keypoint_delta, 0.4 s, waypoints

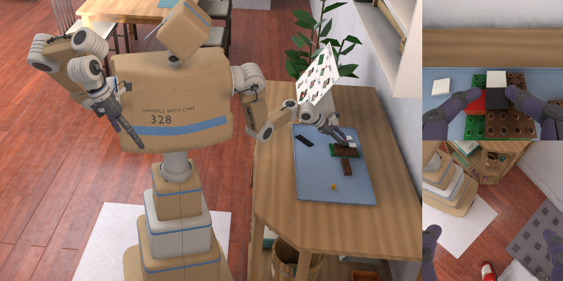R -217 772 1139, 39 92 7, 57 -18 -80, 126, tips 0 -74 146, 0 74 147. L 626 1213 1791, 81 59 -4, -4 0 -100, 30, tips 0 24 146, 0 -22 147. Base. Camera 2058, 1 57 82, 100 -2 0

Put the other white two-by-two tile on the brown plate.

R500500501501500499500499499 L535508560498511528486510519t500499500i500499500
